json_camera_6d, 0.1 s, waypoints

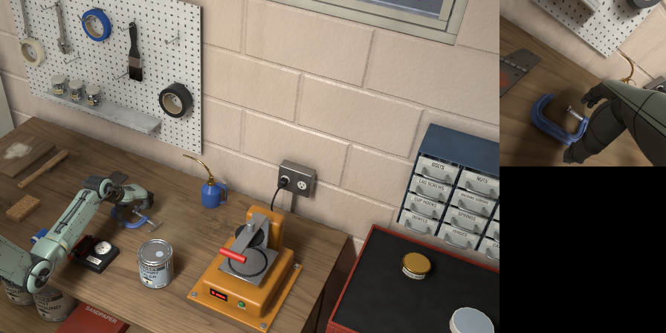R -414 165 1956, -2 75 66, 64 -50 58, 103, tips 20 -5 149, 30 117 150, 8 117 150, -13 48 80. Camera 1437, 5 -77 -63
{"arm": {"position": [-0.414, 0.165, 1.956], "rotation": [-0.767, -0.435, 0.471, 0.641, -0.501, 0.582], "gripper": 0.103, "thumb": [0.020, -0.005, 0.149], "index": [0.030, 0.117, 0.150], "middle": [0.008, 0.117, 0.150], "ring": [-0.013, 0.048, 0.080]}}

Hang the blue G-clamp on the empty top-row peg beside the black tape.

{"arm": {"position": [-0.420, 0.182, 1.977], "rotation": [-0.767, -0.437, 0.470, 0.641, -0.503, 0.580], "gripper": 0.103, "thumb": [0.020, -0.006, 0.148], "index": [0.030, 0.117, 0.150], "middle": [0.008, 0.116, 0.150], "ring": [-0.013, 0.048, 0.079]}}
